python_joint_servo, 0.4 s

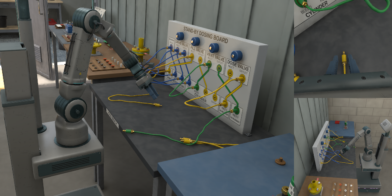R joints -14 9 9 126 -60 44 111, 511 36 58, 46 -45 -76, -70 -72 0, 26. Torso joints 330. Base. Camera -189 -1175 604, 44 82 -37, 89 -46 4
arm.servo_j([-0.236, 0.165, 0.148, 2.193, -1.054, 0.776, 1.936])
arm.gripper.move(0.026)
torso.move(0.330)
base.move(0.000, 0.000, 0.000)

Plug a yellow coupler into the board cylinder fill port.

arm.servo_j([-0.241, 0.182, 0.145, 2.192, -1.063, 0.787, 1.967])
